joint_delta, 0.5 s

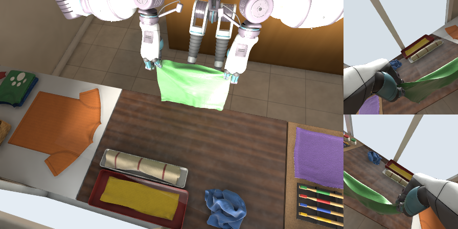R joints 113 50 -65 131 74 -102 75, 575 -129 1132, -16 0 -99, 99 0 -16, 0, tips 21 49 154, 31 62 155, 5 61 154. L joints 145 57 -101 132 82 -82 76, 573 158 1132, -16 0 -99, -99 -1 16, 0, tips 22 -51 153, 32 -64 156, 6 -57 153. Torso joints 435. Base. Camera 1101 118 1812, -42 -17 -89, -26 96 -7

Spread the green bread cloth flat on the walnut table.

R497502501500514498496500t504531487i497478490m502490494 L497503500501513497497500t503471487i496523490m500506497 B500500500
